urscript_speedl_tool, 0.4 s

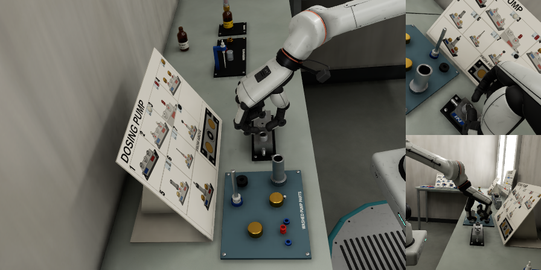R 53 730 830, -1 100 0, -98 -1 -18, 6, tips 24 46 154, 26 84 156, 9 63 89, -14 61 80, -31 59 73. Camera 793, -9 65 75, 99 14 0

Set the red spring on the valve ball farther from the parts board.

speedl(in_tool([0.001, 0.001, -0.067, 0.00, 0.00, 0.00]), a=5)
rq_move(199)
set_thumb([-0.002, -0.028, 0.004])
set_index([-0.005, 0.036, 0.005])
set_middle([-0.002, -0.002, 0.032])
set_ring([0.000, -0.009, 0.022])
set_little([0.002, -0.007, 0.021])
